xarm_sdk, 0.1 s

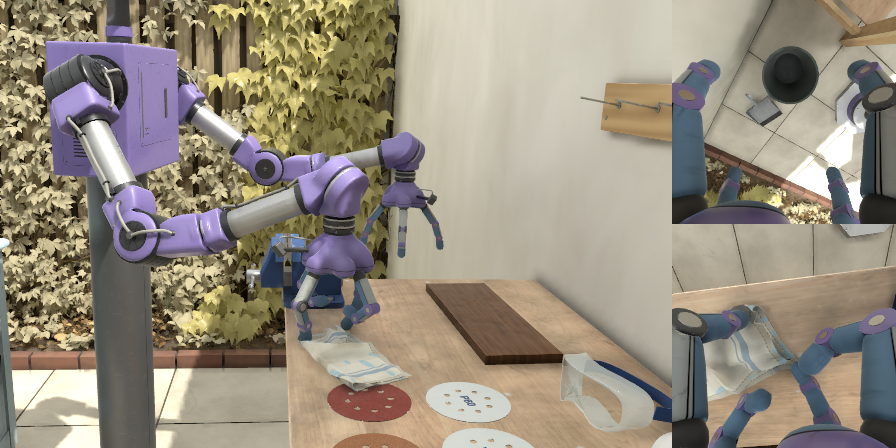R 613 -439 898, 0 -1 -100, 65 76 -1, 79, tips 0 -71 179, 34 0 133, 0 27 178, -34 0 132. L 736 259 892, 0 0 -100, 0 -100 0, 195, tips 0 110 179, 110 0 179, 0 -110 179, -110 0 179. Camera 717 -1598 1354, -9 97 -22, 99 10 3
right.set_servo_cartesian([613.3, -439.0, 897.7, -179.6, 0.2, 139.3])
right.set_gripper_position(344)
right.move_thumb(0.0, -71.3, 179.0)
right.move_index(34.1, -0.2, 132.8)
right.move_middle(-0.4, 27.3, 177.7)
right.move_ring(-34.5, -0.2, 132.3)
left.set_servo_cartesian([736.4, 258.6, 892.3, -179.9, -0.1, 0.0])
left.set_gripper_position(850)
left.move_thumb(0.0, 109.8, 178.8)
left.move_index(109.9, 0.0, 178.8)
left.move_middle(0.0, -109.9, 178.8)
left.move_ring(-109.9, 0.0, 178.8)

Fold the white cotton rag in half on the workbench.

right.set_servo_cartesian([612.4, -439.2, 897.6, -179.7, 0.0, 139.3])
right.set_gripper_position(368)
right.move_thumb(0.0, -74.5, 179.2)
right.move_index(34.1, -0.2, 133.1)
right.move_middle(0.0, 29.9, 179.1)
right.move_ring(-34.7, -0.3, 132.0)
left.set_servo_cartesian([736.6, 258.3, 892.2, -179.9, -0.1, 0.0])
